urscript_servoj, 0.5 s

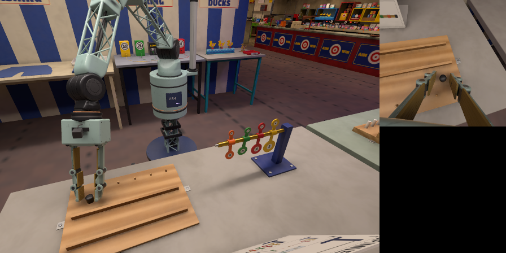R joints 32 54 85 22 15 -32, 935 -535 34, 44 -16 -89, -35 -94 0, 46. Torso joints 143. Camera 1449 -385 547, -80 31 -52, 36 93 1
servoj([0.5648, 0.9437, 1.4788, 0.3816, 0.2620, -0.5527])
rq_move(188)
set_torso([0.143])

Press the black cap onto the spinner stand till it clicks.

servoj([0.5654, 0.9457, 1.4806, 0.3901, 0.2567, -0.5609])
rq_move(246)
